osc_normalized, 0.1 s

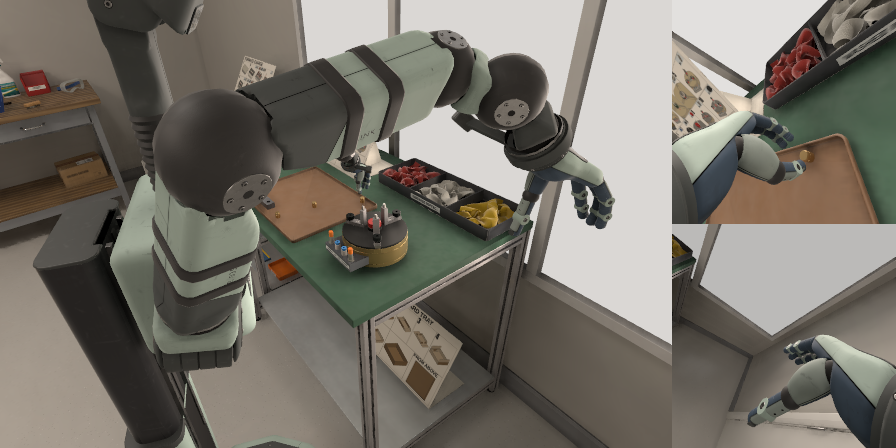R 525 -248 458, 0 0 -100, 100 0 0, 81, tips 13 -10 103, 18 89 104, 3 89 105, -11 90 102. L 522 630 63, -1 -2 -100, -66 -75 2, 29, tips 13 -19 104, 20 -60 106, 5 -60 105, -8 -34 55. Base. Camera 180 -625 762, 16 83 -54, 97 -23 -7

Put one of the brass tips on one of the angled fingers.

[-0.002, 0.000, 0.001, 0.000, 0.000, 0.000, -1.00, 0.000, 0.000, 0.000, 0.000, 0.000, 0.000, 0.000, 0.000, 0.000, 0.000, 0.000, 0.000, 0.003, 0.003, -0.027, 0.000, 0.000, 0.000, 0.29, 0.000, 0.000, 0.000, 0.000, 0.000, 0.000, 0.000, 0.000, 0.000, 0.000, 0.000, 0.000, 0.000, 0.000, 0.000]
